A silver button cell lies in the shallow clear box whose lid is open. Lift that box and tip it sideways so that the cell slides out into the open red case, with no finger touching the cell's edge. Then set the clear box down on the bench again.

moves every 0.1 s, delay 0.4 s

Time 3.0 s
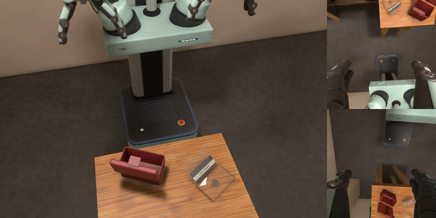C551 R445619423500600500597500522152t500408677i515590678m485590678e405539501 L541603429500600500403500478152t500592677i515409678m485409678e563541515

hold
R502501498t500504500i500497500m500497500
R506503495499500499500t500507500i500493500m500493500
R513506489498499499500t500510500i500490500m500490500
R519509483498498498500t500504501i500499500m500499500
R526513477497498497500t500510503i500493502m500493502
R532516472496497496500t500499499i500499499m500499499
R537518469495497496500t500500498i500497499m500497499
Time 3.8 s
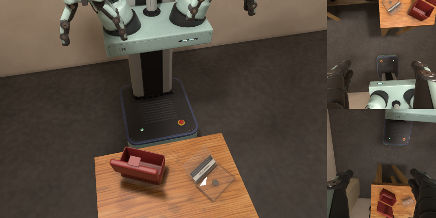C551 R447620421501600499597499522148t500414677i515585679m485585679e405540500 L541603429500600500403500478152t500592677i515409678m485409678e563541515

R539519467495497496500t500499498i500499499m500499499
R539520467494496496500t500507501i500495501m500495501
R538520467494496495500t500518503i500487502m500487502
R537519467493496495500t500501500i500500499m500500499
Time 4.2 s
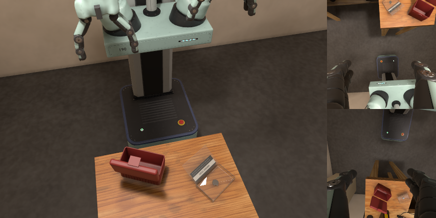C551 R459626411505600495596497526136t500420678i515579679m485579679e409541491 L541603429500600500403500478152t500592677i515409678m485409678e563541515

R537520467493497495500t500494499i500504499m500504499
R538520467493496495500t500490498
R539520467493496495500
R538521467492496494500
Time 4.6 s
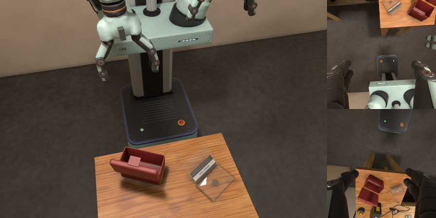C551 R475634397511599489595493531119t500430679i515571680m485571680e417545477 L541603429500600500403500478152t500592677i515409678m485409678e563541515

R537522467492496494500
R536523468491495494500
R537523468491495494500
R536524468490495494500
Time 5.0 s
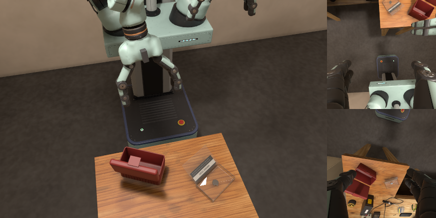C551 R494644381519596480592490538135t500421677i515578678m485578678e427554462 L541603429500600500403500478152t500592677i515409678m485409678e563541515

R536525468490495494500
R535527469489495494500
R534529469488495494500
R531530472487495493500
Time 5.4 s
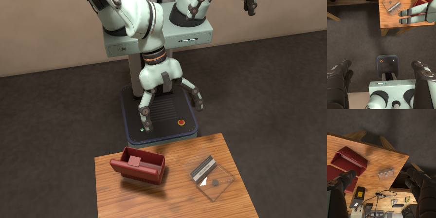C551 R508653369527592472589488545135t500420677i515578678m485578678e433560454 L541603429500600500403500478152t500592677i515409678m485409678e563541515

R528530475486494493500
R521527479486495494500
R515523485488496495500
R510516491491497496500
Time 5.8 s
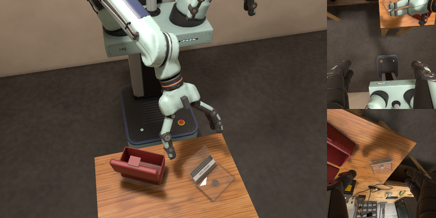C551 R523665356537585461584488553135t500420677i515578678m485578678e441571444 L541603429500600500403500478152t500592677i515409678m485409678e563541515

R505511495494497497500
R502506497
hold
R501499500499500500500
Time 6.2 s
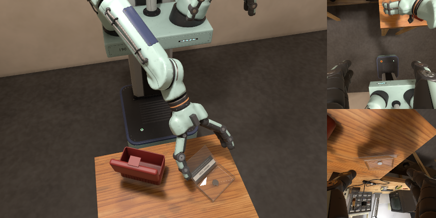C551 R531675348546574451579491560135t500420677i515578678m485578678e447579439 L541603429500600500403500478152t500592677i515409678m485409678e563541515

hold
hold
R499500499
hold
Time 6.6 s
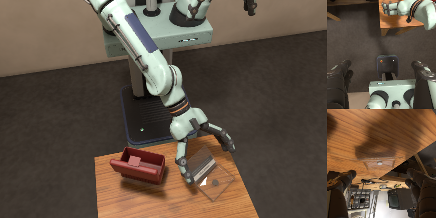C551 R532678346548571449578492562135t500420677i515578678m485578678e448581438 L541603429500600500403500478152t500592677i515409678m485409678e563541515

hold
R499500499
hold
hold
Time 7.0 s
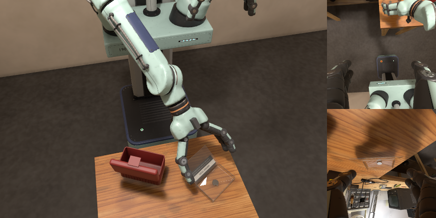C551 R533677346548571449578492562135t500420677i515578678m485578678e449581438 L541603429500600500403500478152t500592677i515409678m485409678e563541515

hold
R500500500t500501500
R502504497t500505500i500497500m500497500
R504508493t500505500i500496500m500496500
R507515488t500504500i500496500m500496500
R509519485t500502500i500496500m500496500
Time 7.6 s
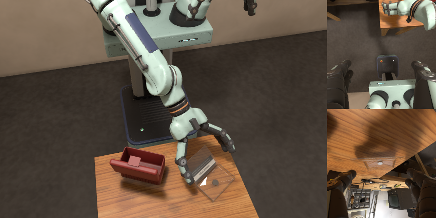C551 R532678346548571449578492562135t500420677i515578678m485578678e448581438 L541603429500600500403500478152t500592677i515409678m485409678e563541515

R508521486500501499500t500502500i500496500m500496500
R506518489
R505514494t500498500i500500499m500500499
R503509497t500504501i500496501m500496501
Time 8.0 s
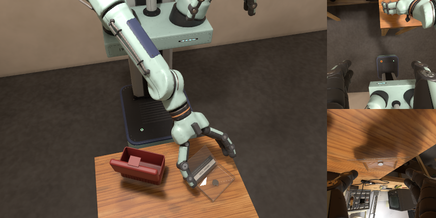C551 R534681343548571449578492562126t500425677i515574678m485574678e450586435 L541603429500600500403500478152t500592677i515409678m485409678e563541515

R501505499t500500499i500499500m500499500
Rt500501500i500498500m500498500
Rt500506500i500495500m500495500
Rt500501500i500501500m500501500
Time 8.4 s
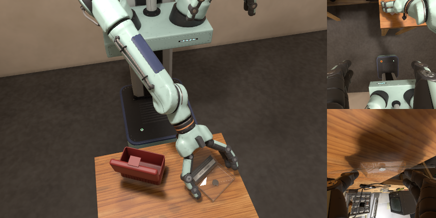C551 R537689338548571449578492562121t500427677i515571678m485571678e452594432 L541603429500600500403500478152t500592677i515409678m485409678e563541515

hold
hold
R501500501t500498500
hold
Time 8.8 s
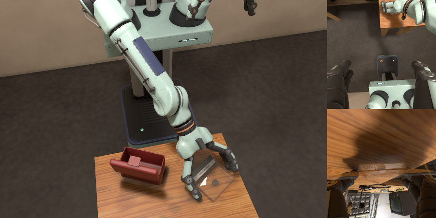C551 R537690338548571448578492562114t500430677i515567678m485567678e453595431 L541603429500600500403500478152t500592677i515409678m485409678e563541515

hold
hold
Rt500504500i500498500m500498500
Rt500508500i500494500m500494500
Rt500511500i500491500m500491500
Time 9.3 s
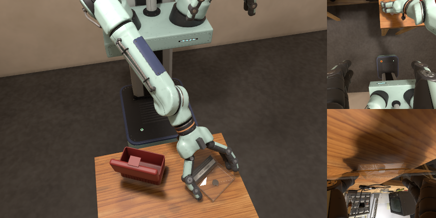C551 R538690338548571448578492562119t500428677i515570678m485570678e453595432 L541603429500600500403500478152t500592677i515409678m485409678e563541515

Rt500510500i500489500m500489500
Rt500507500i500489500m500489500
Rt500494500i500501500m500497500
Rt500499500i500497500
Rt500505500i500494500m500498500
Rt500515500i500487500m500491500
